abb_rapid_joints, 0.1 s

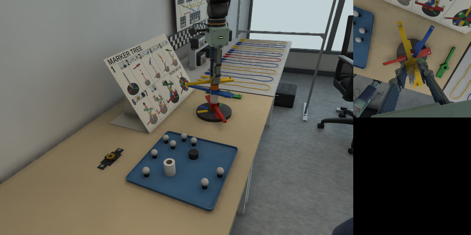R joints 8 57 -33 66 31 65 -87, 601 -267 160, 0 0 -100, 71 -70 0, 32. Torso joints 413. Base. Camera 188 477 491, 54 -66 -51, -79 -61 -5
MoveAbsJ [7.8,56.8,-33.4,66.5,30.9,65.0,-87.3], vmax, fine, tool0;
g_MoveTo 31.9;
Set_torso [413.4];
Set_base [0.0,0.0,0.0];

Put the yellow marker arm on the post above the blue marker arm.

MoveAbsJ [8.2,57.1,-32.9,66.7,31.3,64.4,-87.7], vmax, fine, tool0;
g_MoveTo 45.1;
Set_base [-0.1,-0.3,0.0];
